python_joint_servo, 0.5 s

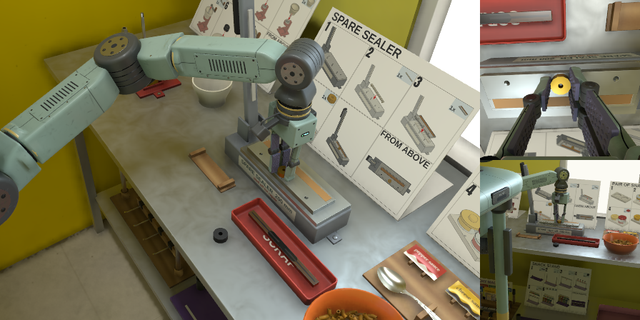R joints -22 106 79 77 76 104 122, 768 -186 875, 0 0 -100, 1 100 0, 24. Torso joints 501. Camera 275 -727 1574, 42 59 -69, 84 -54 5
arm.servo_j([-0.378, 1.855, 1.381, 1.348, 1.329, 1.808, 2.123])
arm.gripper.move(0.024)
torso.move(0.501)

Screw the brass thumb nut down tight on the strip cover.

arm.servo_j([-0.373, 1.843, 1.369, 1.342, 1.340, 1.820, 2.324])
arm.gripper.move(0.014)
